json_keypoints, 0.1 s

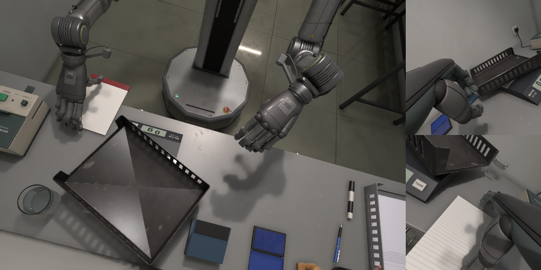R 609 -372 24, -7 9 -99, 100 0 -7, 114, tips 18 -43 125, 25 155 125, 5 155 126, -15 155 122, -37 150 98. L 648 130 209, 29 -32 -90, -82 41 -40, 31, tips 18 -31 148, 25 -80 149, 5 -80 149, -15 -81 145, -33 -83 130. Camera 942 -14 814, -39 5 -92, -23 96 15
{"right": {"points": [616.6, -383.7, 143.1, 541.7, -372.7, 28.3, 675.6, -372.1, 19.5], "thumb": [17.8, -43.2, 125.4], "index": [25.3, 154.6, 125.0], "middle": [4.6, 154.6, 126.0], "ring": [-14.6, 155.2, 121.7], "little": [-36.9, 149.7, 98.0]}, "left": {"points": [613.0, 168.0, 317.4, 626.6, 140.5, 198.6, 668.4, 119.6, 219.2], "thumb": [18.0, -31.1, 147.9], "index": [24.7, -80.0, 149.4], "middle": [4.8, -80.0, 149.1], "ring": [-15.0, -80.7, 144.7], "little": [-32.9, -83.2, 130.3]}}

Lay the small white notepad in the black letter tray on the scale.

{"right": {"points": [615.1, -384.0, 142.8, 540.6, -370.3, 28.1, 674.4, -374.4, 19.1], "thumb": [17.8, -43.7, 125.1], "index": [25.4, 154.4, 125.2], "middle": [4.7, 154.8, 125.9], "ring": [-14.6, 155.3, 121.6], "little": [-36.9, 149.8, 98.2]}, "left": {"points": [612.8, 168.3, 317.3, 626.6, 140.6, 198.6, 668.2, 119.9, 219.1], "thumb": [18.1, -31.7, 147.5], "little": [-33.2, -83.7, 130.3]}}
